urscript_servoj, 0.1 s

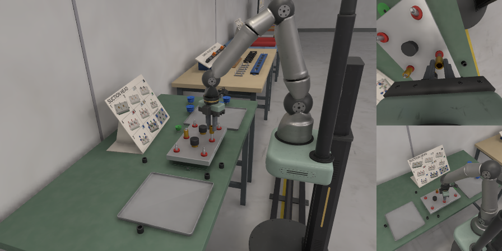R joints -6 10 14 129 -4 41 -46, 387 116 130, 0 0 -100, -93 37 0, 21. Torso joints 523. Base. Camera 60 1218 700, 33 -84 -44, -94 -35 -5
servoj([-0.1005, 0.1757, 0.2406, 2.2598, -0.0691, 0.7090, -0.8033])
rq_move(207)
set_torso([0.523])
set_base([0.000, 0.000, 0.0000])

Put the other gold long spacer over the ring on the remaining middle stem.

servoj([-0.1060, 0.2065, 0.2365, 2.2746, -0.0833, 0.6643, -0.7898])
rq_move(255)
set_base([0.000, 0.000, 0.0004])
